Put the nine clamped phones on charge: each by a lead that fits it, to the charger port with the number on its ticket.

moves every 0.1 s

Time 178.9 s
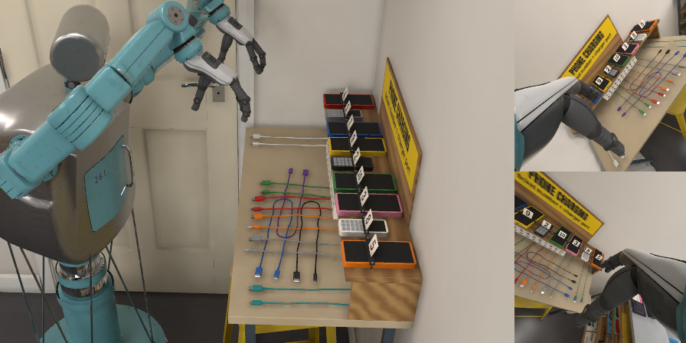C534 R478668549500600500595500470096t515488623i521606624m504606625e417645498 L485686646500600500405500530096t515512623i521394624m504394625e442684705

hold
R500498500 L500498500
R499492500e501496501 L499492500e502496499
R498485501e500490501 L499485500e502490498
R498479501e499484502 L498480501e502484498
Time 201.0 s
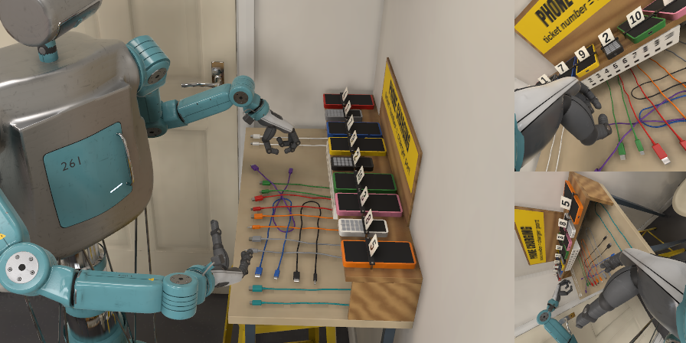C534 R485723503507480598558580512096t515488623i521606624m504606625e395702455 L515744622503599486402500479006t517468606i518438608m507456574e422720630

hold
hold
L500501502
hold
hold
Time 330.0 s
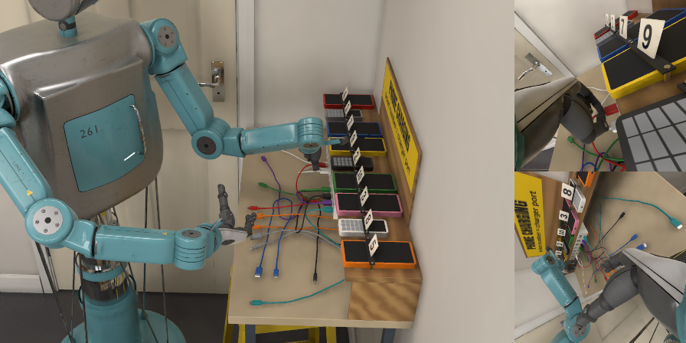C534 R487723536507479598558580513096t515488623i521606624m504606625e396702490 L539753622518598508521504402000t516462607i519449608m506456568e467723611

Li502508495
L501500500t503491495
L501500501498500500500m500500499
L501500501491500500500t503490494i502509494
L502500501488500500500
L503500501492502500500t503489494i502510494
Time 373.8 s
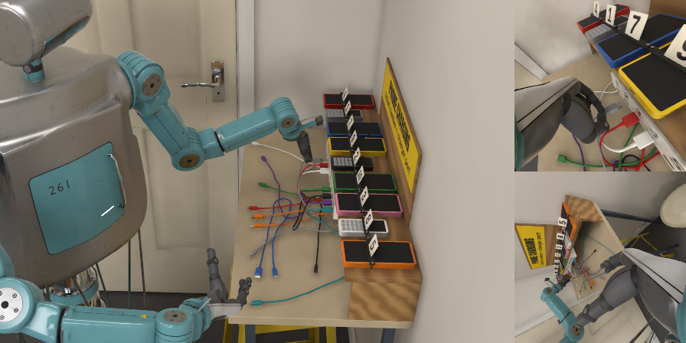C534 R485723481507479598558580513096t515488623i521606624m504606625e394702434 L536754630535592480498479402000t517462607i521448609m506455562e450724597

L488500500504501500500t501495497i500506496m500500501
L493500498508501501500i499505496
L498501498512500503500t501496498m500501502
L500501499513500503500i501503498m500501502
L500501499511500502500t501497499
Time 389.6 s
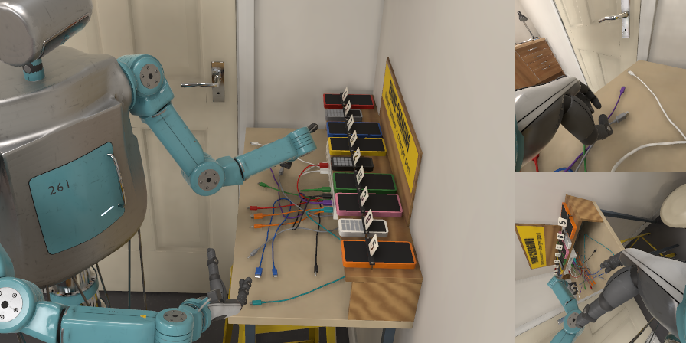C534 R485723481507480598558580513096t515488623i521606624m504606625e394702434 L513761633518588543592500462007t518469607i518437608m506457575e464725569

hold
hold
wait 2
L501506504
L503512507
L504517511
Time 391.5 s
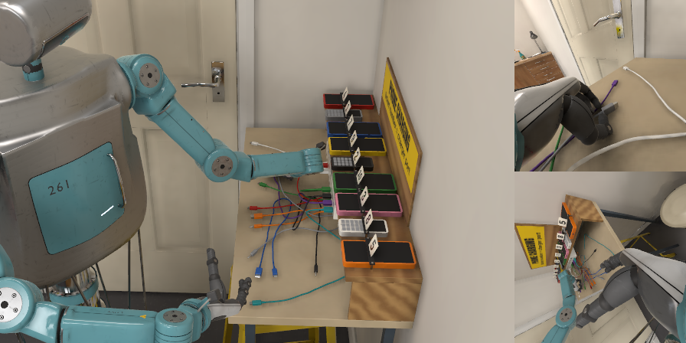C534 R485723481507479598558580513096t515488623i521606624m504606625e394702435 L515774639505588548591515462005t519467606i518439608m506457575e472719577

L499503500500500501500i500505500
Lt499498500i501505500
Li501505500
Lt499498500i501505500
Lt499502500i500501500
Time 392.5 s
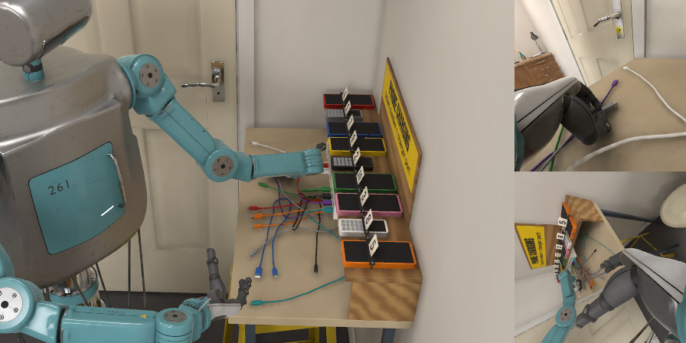C534 R485723481507479598558580513096t515488623i521606624m504606625e394702435 L515774639505587548591516463000t519465605i519445607m506456571e472719577

Lm500500497
Lm500500497
Lm500500497
L500499500499500499500
L500489500498500496500m500500497
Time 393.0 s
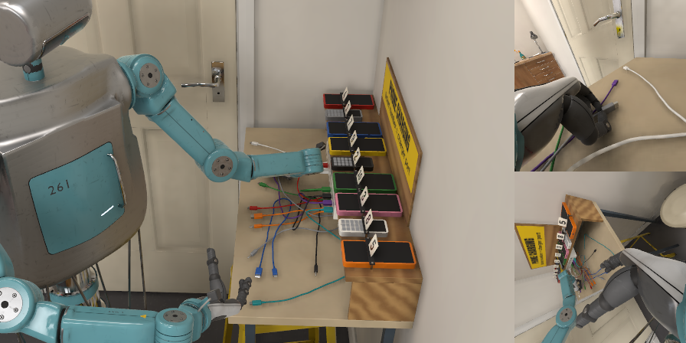C534 R485723481507479598558580513096t515488623i521606624m504606625e394702435 L515774639505588548591515463000t519465605i519446608m506456567e472719577

L500476499496502492500t499494498i501506497m500500497
L500467498494511491500t500496499i501503498
L501463497494520493500t500497499m500499498
L503467495495527498500t500496498i501504498
L504473494497531502500t500495498i501505498
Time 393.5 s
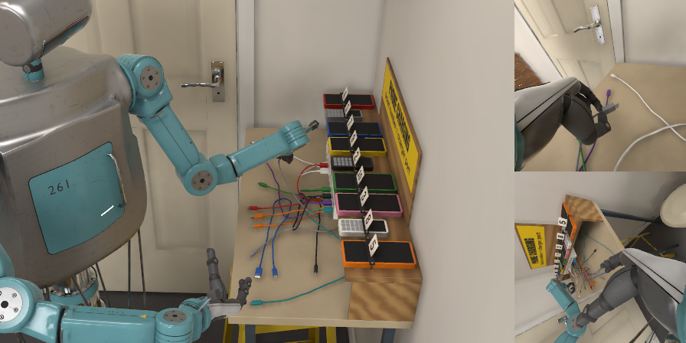C534 R485723481507479598558580513096t515488623i521606624m504606625e394702435 L516757637527590533576500435000t518464606i519446608m506455564e460727572

L505477494497532503500t500494497i501506497
L507480495497532503500t500493497i501507496m500500499e476507514
L511487495498532503500t500494497
L515493495499533504500t500495498i500505497
L518497494499533504500t500494497i501506497
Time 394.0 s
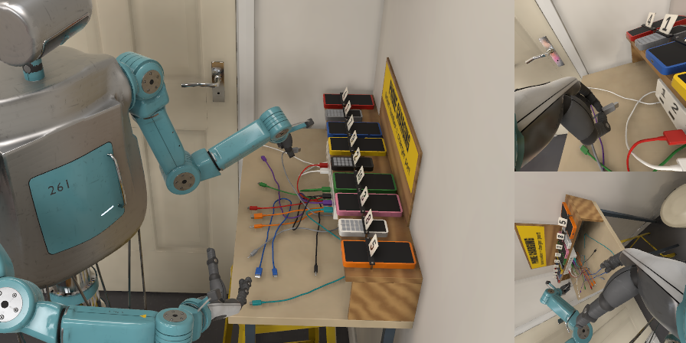C534 R485723481507479598558580513096t515488623i521606624m504606625e394702434 L522749633534593510526501404000t518464606i519446608m506455563e448730579

L519499494499532504500t501493496i502507496
L521504494499527503500t501492496i502508496e495497520
L522509495499520503500
L518513496499507502500i500508495
L512513498500496500500
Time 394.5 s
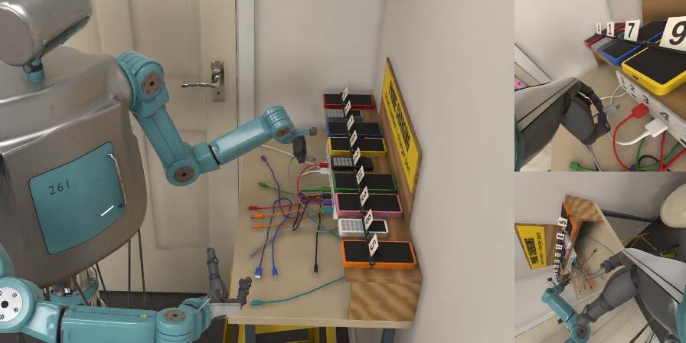C534 R485723481507480598558580513096t515488623i521606624m504606625e394702434 L532753630530595498493500400000t518464606i519446608m506455563e448728586

L506508499500494500500t501493497i500507496
L502503500500497500500t500495498i501505497
Li501504498m500500501
hold
hold
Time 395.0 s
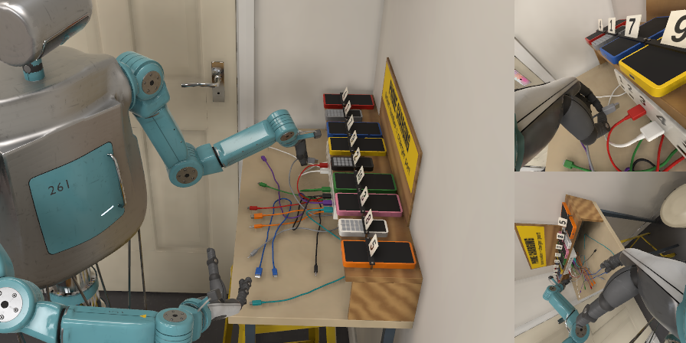C534 R485723481507480598558580513096t515488623i521606624m504606625e394702434 L534755630531595499498500400000t517464606i519446609m506455563e450728585

Lm500500501
hold
hold
L496498494500505500500
L491495487500510500500
L487492481500515500500
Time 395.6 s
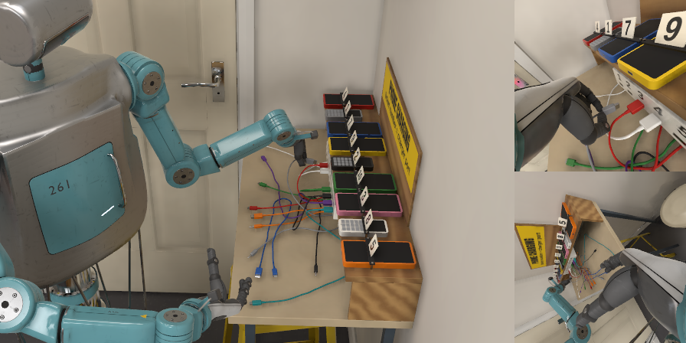C534 R485723481507479598558580513096t515488623i521606624m504606625e394702434 L532754627531595497491500400000t517464606i519446609m506455564e446729585

L484490476500519500500
L482489473499522500500t501495498i501505497e468502509
L481488471499524500500t501494498i501506497
L481487470500524500500t501493497i501506496m500500499
L482488471500524500500i501507495
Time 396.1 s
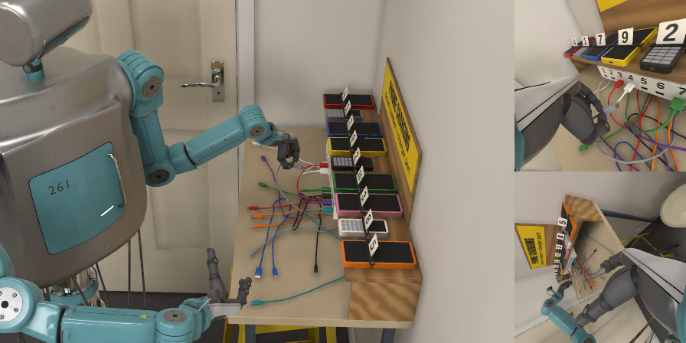C534 R485723481507479598558580513096t515488623i521606624m504606625e394702435 L523748613527595486453501412000t517464607i519446609m506455564e430730588

L484489474499522500500t501492496i501508495e475493520
L486490478499518500500t501491495i502509494e478489527
L489493483499514500500i502509495e484489525
L492495488499510500500e489491518
L496498493t501492496i500508495e495495510
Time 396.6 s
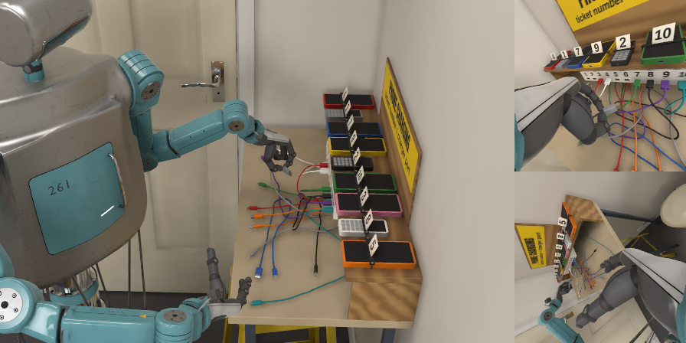C534 R485723481507479598558580513096t515488623i521606624m504606625e394702434 L516743601522595478429500430000t517464607i520446609m506455563e419726598

L499499498500502500500t501495497i500506496e499497504
Lt501496498i500505497
hold
Lm500500501
B497504500
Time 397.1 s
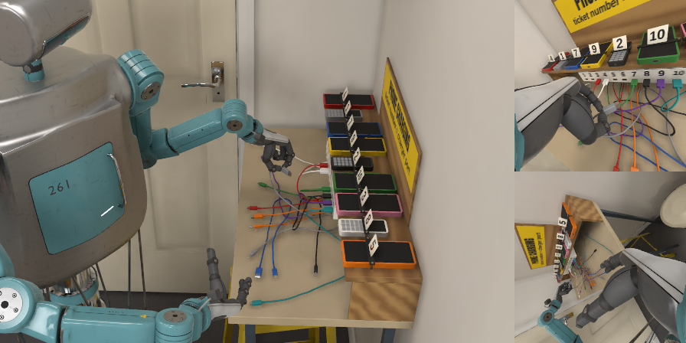C534 R485723481507480598558580513096t515488623i521606624m504606625e394702434 L515743601522595478428500431000t517464607i519446609m506455563e419725599

B491513500
B485522499
B484523499
B489515499
hold
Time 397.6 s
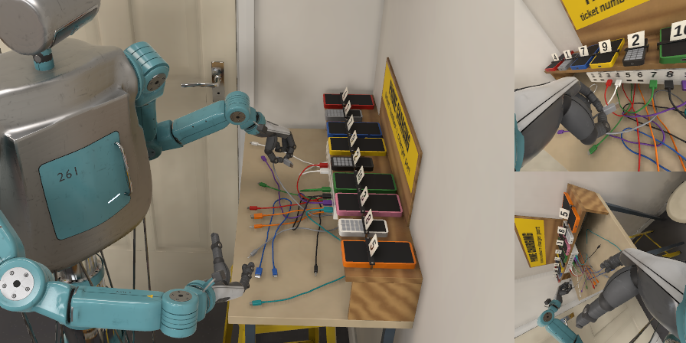C534 R486723494507480598558580512096t515488623i521606624m504606625e395702446 L517743613521595477427500431000t517464607i519446609m506455564e420725610

hold
hold
hold
hold
hold
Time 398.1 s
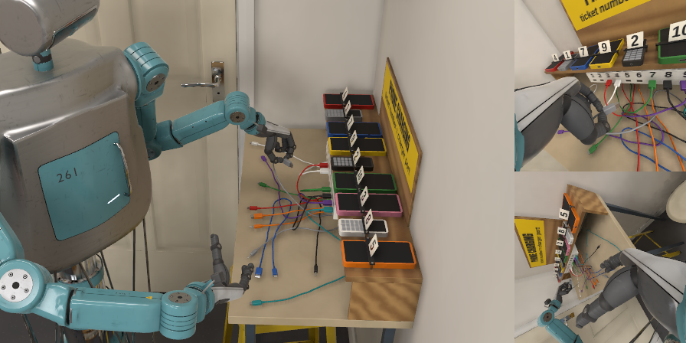C534 R486723492507480598558580513096t515488623i521606624m504606625e395702445 L517743612522595478427500431000t518464607i519446609m506455564e420725610

hold
L502501505500494500500e502499504
L503503511500488500500e505497508
L505505516500482500500e509496510
L508506520500478500500e515500503
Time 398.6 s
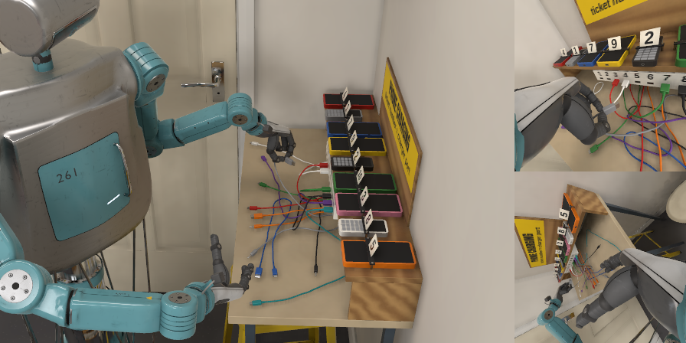C534 R486723492507479598558580513096t515488623i521606624m504606625e395702445 L518744614524595480436500423000t518464607i519446609m506455564e422724613

L514507522500475500500e524505492
L519509523500474500500e532508485
L524512522500473500500t501494497e538507482
L526514519499473500500i501506496m500500499e542505482
L524516513493477501500t501493497i501507496
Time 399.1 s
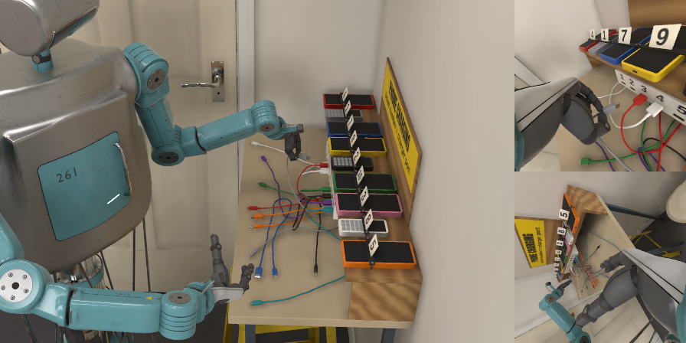C534 R486723492507480598558580513096t515488623i521606624m504606625e395702445 L528750628531595493482499402000t518464607i519446609m506455564e439727606

L518516508485483501500t501492496i501508495
L509510504478490501500t501491496
L502504502475496500500t501491495i501509494
L500500502474498499500t501492496i502508495
L500500502473498499500t501495497i501506497
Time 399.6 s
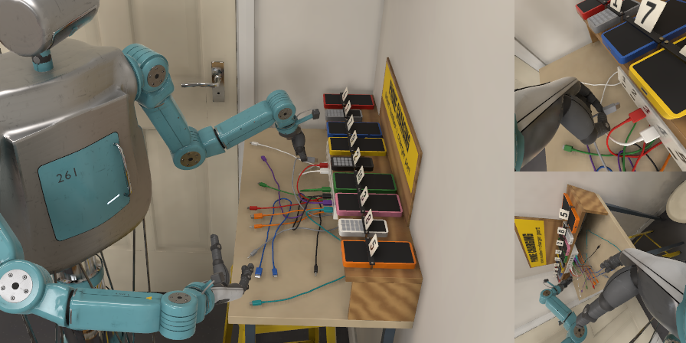C534 R486723492507480598558580513096t515488623i521606624m504606625e395702445 L533754629533587463500461408000t517464607i519446609m506455563e451726603

L500500502473499499500t501495498i501505498
L499500501473499499500i500505497m500500501
L499500501473498499500
L499501501473498499500
L500501501474499499500
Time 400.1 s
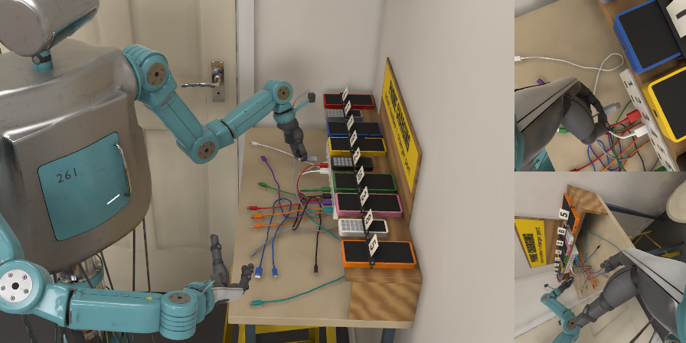C534 R486723492507479598558580513096t515488623i521606624m504606625e395702445 L533753628537558427501421438000t518464607i519447609m506455564e459723605

L499502500474499499500
L499502500473498500500
L499502500474498500500
L500502499476499499500
L500502499479499499500
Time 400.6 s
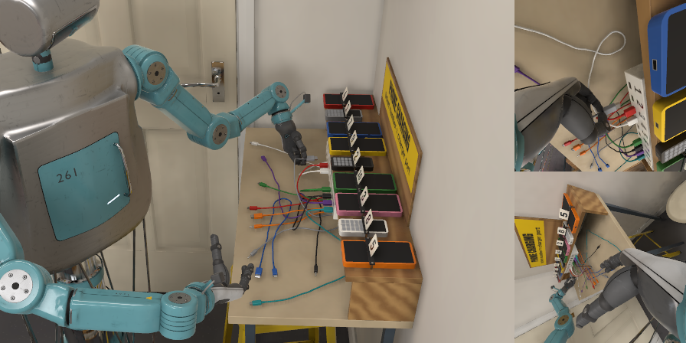C534 R486723492507480598558580513096t515488623i521606624m504606625e395702445 L533753627539516410500402482000t518464607i519447609m506455564e465716612

L499501499484499500500
L499501499490499500500
L500501499495499500500
L500500500
hold
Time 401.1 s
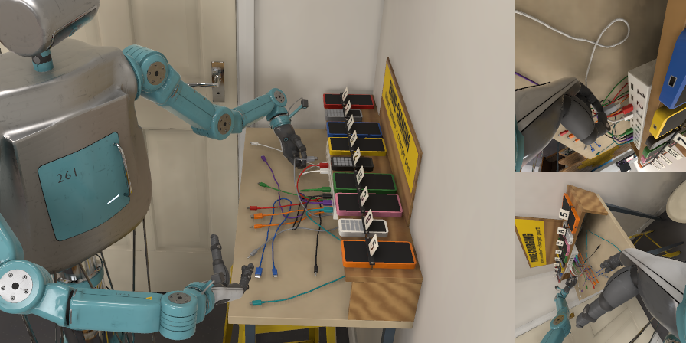C534 R486723492507479598558580513096t515488623i521606624m504606625e395702445 L533752627541500409499400500000t518464607i519447608m506455564e467713615

hold
hold
hold
hold
hold
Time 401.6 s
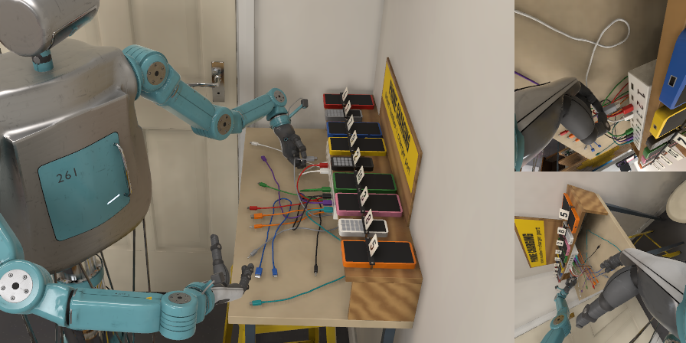C534 R486723492507479598558580513096t515488623i521606624m504606625e395702445 L533752627541500409499400499000t518464607i519447608m506455564e467713615

hold
L500500499
hold
hold
hold
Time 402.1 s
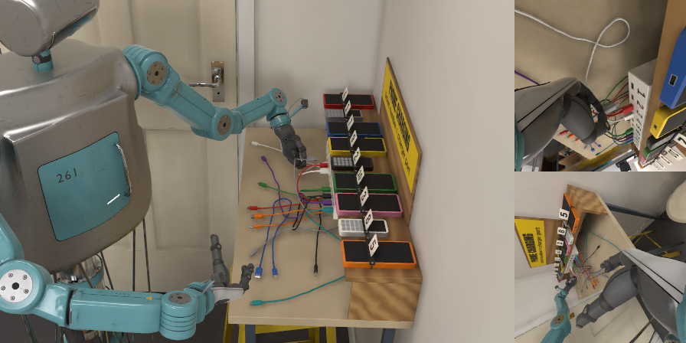C534 R486723492507479598558580513096t515488623i521606624m504606625e395702445 L533752627541500409499400499000t518463607i519447608m506455564e467713615

L504500499495500500500
L508501498490499500500
L509501498488498500500
L509501498489498500500
L507499497491498499500
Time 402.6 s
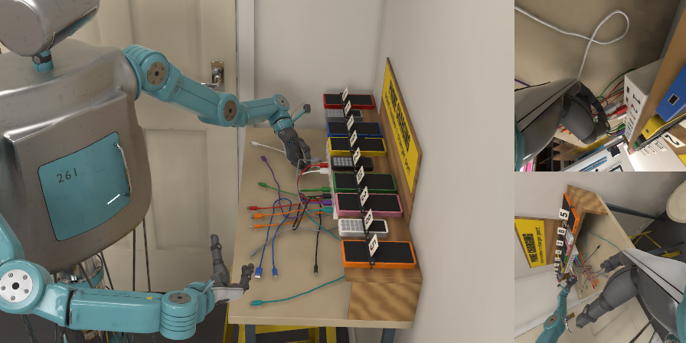C534 R486723492507479598558580513096t515488623i521606624m504606625e395702445 L536752626542487410499401513000t518463607i519448608m506455564e472704622

L504499497i501504498e507477516
hold
L500500500500500501500
hold
hold
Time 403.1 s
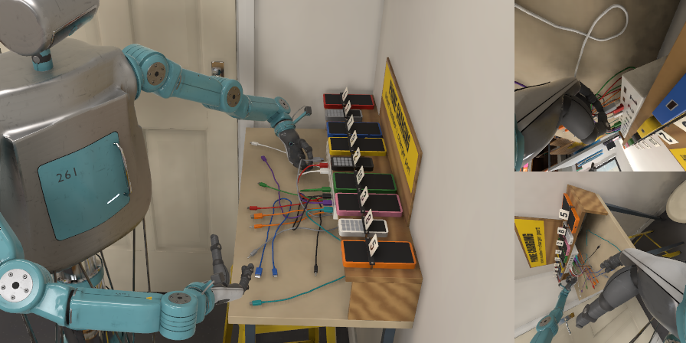C534 R486723492507479598558580513096t515488623i521606624m504606625e395702445 L537751625543482412498402520000t518463607i519448608m506455564e473698626

Le500504498
L500501499e497513491 B499501500
L500500495e496520485 B497503500
L500500492e496520483 B496505500
L500500491e496519482 B494507500
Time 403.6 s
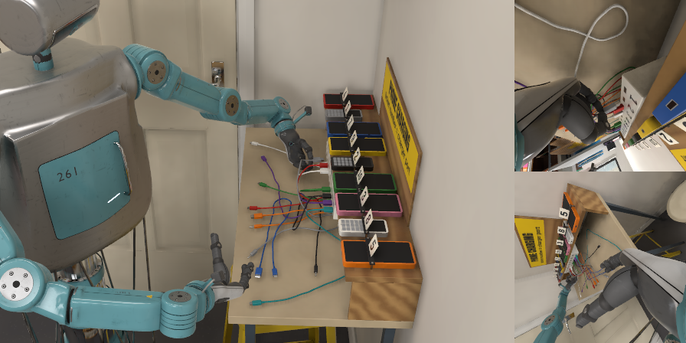C534 R486723493507480598558580513096t515488623i521606624m504606625e395702447 L537751625543482412498402519000t518463607i519448608m506455564e472705623

L500501489 B492508500
L500500487 B491509500
L500500486 B491510500
L500500484 B491511500
L500500484 B491511500
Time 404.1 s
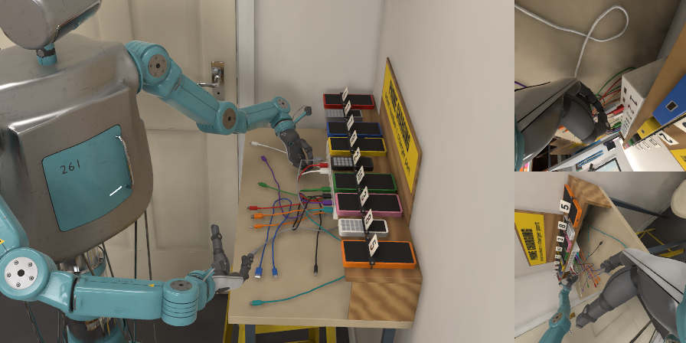C534 R486723501507479598558580513096t515488623i521606624m504606625e395702454 L538752625544482412498402519000t518463607i519448608m506455564e470713620

L500500485 B490510500
L500500486 B491509500
L500500488 B492509500
L500500489 B493508501
L500500491 B494506501
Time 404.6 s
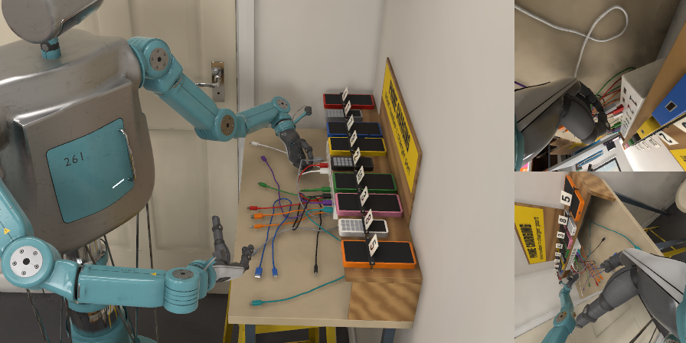C534 R485723507507479598558580513096t515488623i521606624m504606625e395702461 L538752625544482412498402519000t518463607i519448608m506455564e469718619

L500500493 B496504500
B498502499
L500500498
hold
hold
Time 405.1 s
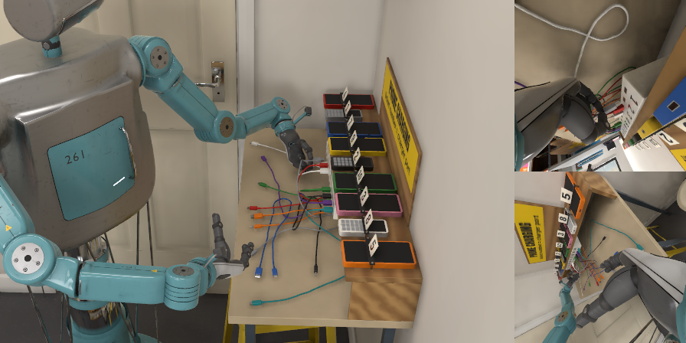C534 R485723509507479598558580513096t515488623i521606624m504606625e395702463 L537752625543482412498402519000t518463607i519448608m506455564e469719619

hold
hold
L500500500496500501500
L500500501493500502500
L503500501495500502500e501495511
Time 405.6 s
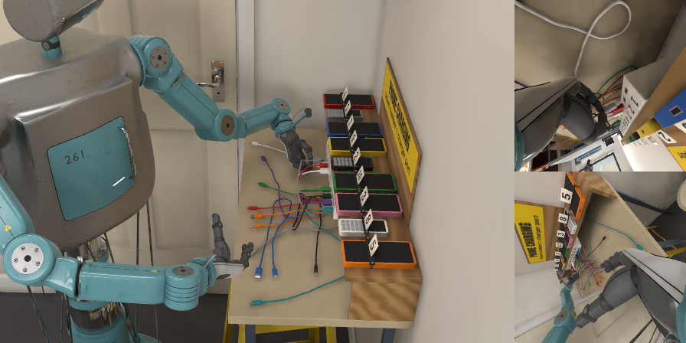C534 R485723509507479598558580513096t515488623i521606624m504606625e395702463 L537752625544478413499403525000t518463607i519448608m506455564e469718620

L506500500
L504500500
L502500500
hold
hold
L501500499
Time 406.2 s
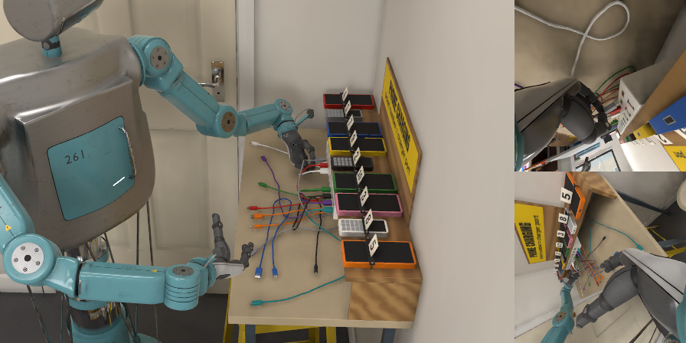C534 R485723509507479598558580513096t515488623i521606624m504606625e395702463 L539751625544477413500403526000t518463607i519448608m506455564e470716623

L502500499
L506499499
L508499500
L506500500
Lt500495497i500504498
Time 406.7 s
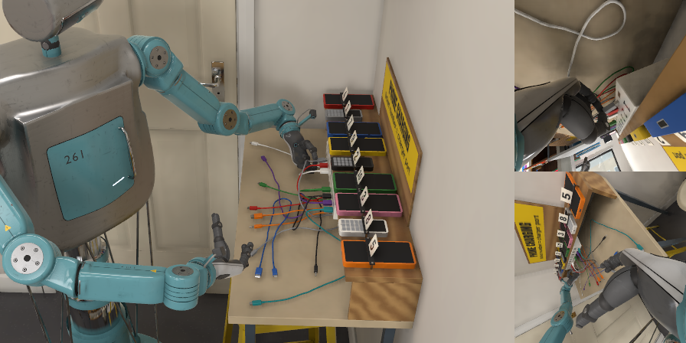C534 R485723509507479598558580513096t515488623i521606624m504606625e395702463 L541751624544477413501403526000t518463607i519448608m506455564e471715624

Lt501494496i501505497
Lt501493496i501506497m500500499
Lt501492496
L504499502t502487492i502511493m500500501
L504500504t503480487i504517488m500500501
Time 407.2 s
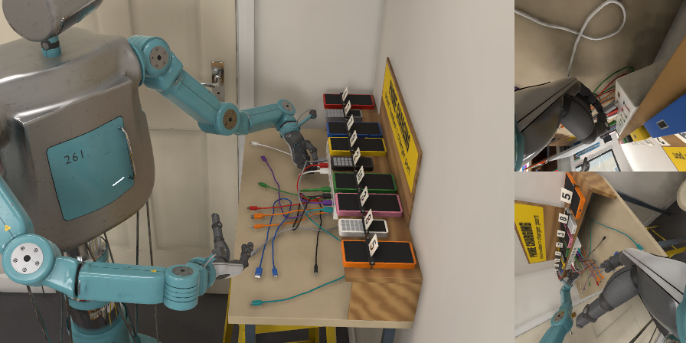C534 R485723509507479598558580513096t515488623i521606624m504606625e395702463 L541752624544477413501403526000t517463607i519448608m506456564e471715624

L504500507t503478485i504519486
L504500508m500500499
L506500508t504478484i505520485
L509500506
L511499505
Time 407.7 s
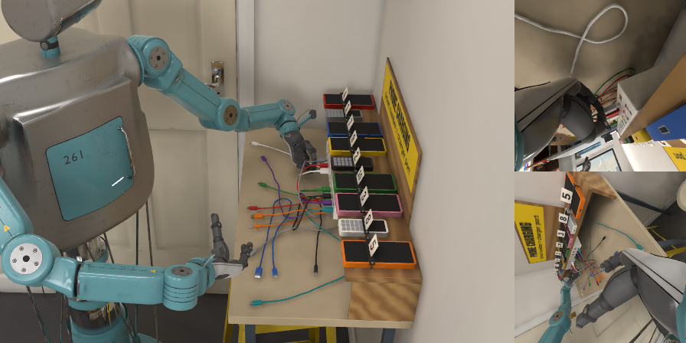C534 R485723509507479598559580513096t515488623i521606624m504606625e395702463 L540752626543477413501404526000t517461607i519448608m507456563e472713626

L514498504501499499500
hold
L514497505
hold
L506498502
